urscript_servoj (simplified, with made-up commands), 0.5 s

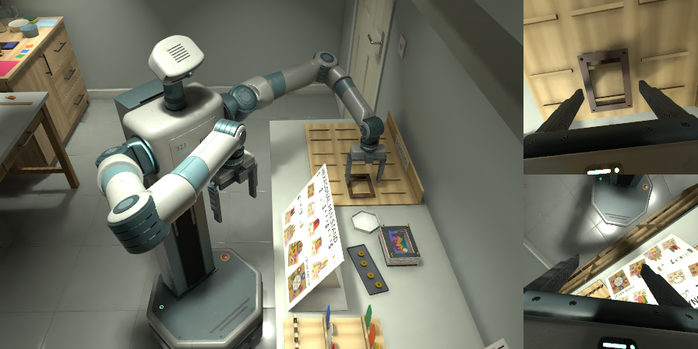R joints 113 22 -82 132 -64 88 -70, 358 -45 337, 0 0 -100, 0 100 0, 128. L joints 50 89 -68 110 83 -73 -23, 418 581 60, 1 0 -100, 71 71 1, 114. Torso joints 739. Base. Camera 1036 -586 1227, -54 52 -67, 71 71 -3
right: servoj([1.9646, 0.3907, -1.4384, 2.3018, -1.1127, 1.5323, -1.2149])
right: rq_move(0)
left: servoj([0.8661, 1.5608, -1.1811, 1.9250, 1.4450, -1.2732, -0.4041])
left: rq_move(27)
set_torso([0.739])
set_base([0.000, 0.000, 0.0000])

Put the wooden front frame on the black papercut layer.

left: servoj([0.8425, 1.5723, -1.1991, 1.9255, 1.4377, -1.2334, -0.4109])
